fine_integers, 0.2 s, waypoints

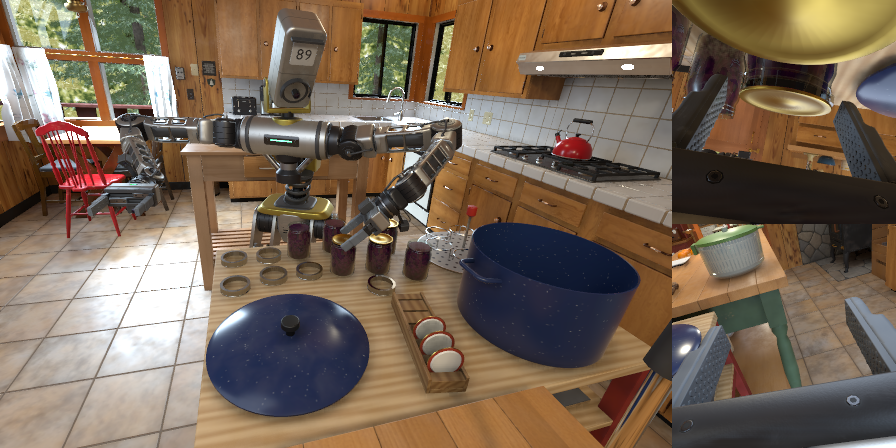R 535 -258 179, 96 29 -4, 29 -96 0, 88. L 381 262 103, 12 -71 -70, 99 17 0, 81. Base. Camera 1146 347 482, -90 -13 -41, -17 98 5
53507,-25758,17897,-21043,-3170,-20253,8800,38094,26219,10334,15741,18728,-6645,8147,0,0,0

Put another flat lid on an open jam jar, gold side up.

53561,-25698,17896,-21043,-3167,-20255,8800,38440,26475,12747,15756,18773,-6648,8147,-64,0,0
